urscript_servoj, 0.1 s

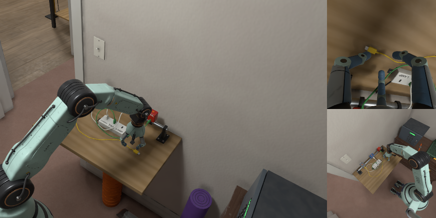R joints 18 32 89 8 53 -107, 510 -152 61, 0 8 -100, 11 99 7, 57, tips 0 -36 146, 32 19 146, -32 18 146. Torso joints 270. Base. Camera -295 -591 1150, 69 27 -67, 49 -85 16
servoj([0.3164, 0.5614, 1.5460, 0.1458, 0.9256, -1.8606])
rq_move(152)
set_thumb([0.000, -0.036, 0.146])
set_index([0.032, 0.019, 0.146])
set_middle([-0.032, 0.018, 0.146])
set_torso([0.270])
set_base([0.000, 0.000, 0.0000])

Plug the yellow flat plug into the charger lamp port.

servoj([0.3280, 0.6099, 1.5338, 0.1445, 0.8880, -1.8932])
rq_move(153)
set_middle([-0.031, 0.019, 0.146])
